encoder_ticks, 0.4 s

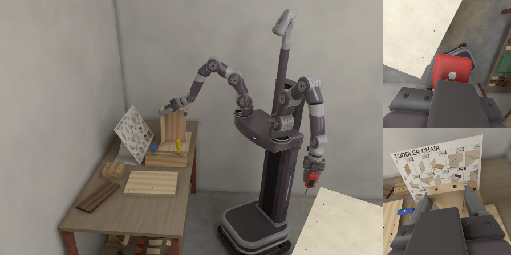R joints 33 27 19 109 -4 -36 1, 526 -477 1055, 75 -44 -50, -50 -87 1, 70. L joints 86 12 23 123 0 21 -35, 83 474 970, 0 0 -100, 77 -64 0, 46. Torso joints 747. Base. Camera 1166 1357 1908, -38 -81 -45, -91 42 0
2420,2350,2269,3290,2005,1644,2065,70,3021,2189,2314,3449,2050,2285,1648,46,747,0,0,2048

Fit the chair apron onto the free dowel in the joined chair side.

2423,2365,2278,3284,1995,1626,2068,60,3022,2187,2313,3450,2051,2286,1646,36,747,0,0,2048
